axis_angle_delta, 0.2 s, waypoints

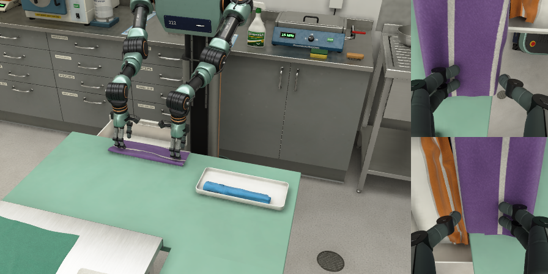R 630 -110 870, -6 2 -100, 100 0 -6, 54, tips 0 -36 145, 12 35 147, -12 36 146. L 632 133 870, -6 -2 -100, -100 0 6, 56, tips 0 37 145, 12 -36 147, -12 -37 147. Base. Camera 1990 641 1884, -80 -24 -55, -29 96 1

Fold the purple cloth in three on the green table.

right position: 0.2 0.0 -0.1; rotation: 0.16 0.97 -0.18 0.2; gripper: 5.7; thumb: 0.0 0.0 0.0; index: 0.0 0.1 0.1; middle: 0.0 0.2 0.1
left position: 0.1 0.0 -0.2; rotation: -0.53 0.85 0.01 0.2; gripper: 5.8; thumb: 0.0 0.0 0.0; index: 0.0 -0.1 0.0; middle: 0.0 -0.3 0.1
base: 0.0 0.0 0.0
